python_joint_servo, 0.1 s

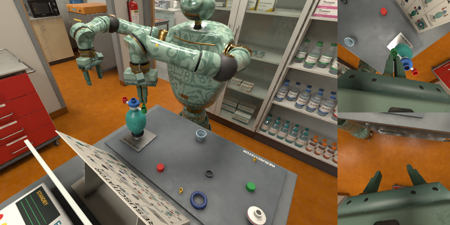R joints 124 42 -111 83 -106 108 -107, 557 -282 237, 0 0 -100, 95 33 0, 70. L joints 109 14 -81 70 143 -130 -41, 556 67 265, 0 0 -100, 55 -83 0, 6. Torso joints 288. Base. Camera 925 489 625, -62 -49 -61, -63 77 2
right.servo_j([2.165, 0.741, -1.930, 1.440, -1.853, 1.884, -1.866])
right.gripper.move(0.070)
left.servo_j([1.901, 0.243, -1.415, 1.230, 2.487, -2.275, -0.722])
left.gripper.move(0.006)
torso.move(0.288)
base.move(0.000, 0.000, 0.000)

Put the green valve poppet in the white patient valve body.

left.servo_j([1.882, 0.251, -1.410, 1.244, 2.454, -2.257, -0.723])
left.gripper.move(0.007)
